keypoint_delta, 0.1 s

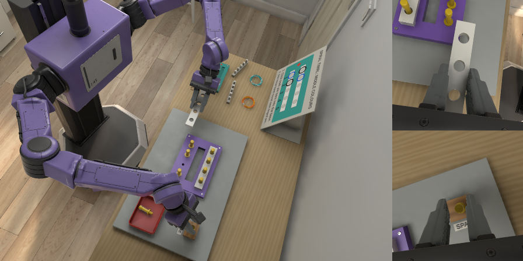R 110 962 218, 44 86 -25, -50 0 -87, 26. L 120 940 640, -19 84 -51, -94 0 35, 27. Base. Camera 1057, 11 86 49, 99 -12 0

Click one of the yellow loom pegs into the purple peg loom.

R501517500496500495501500504 L500500500512500496489500504 B500500500
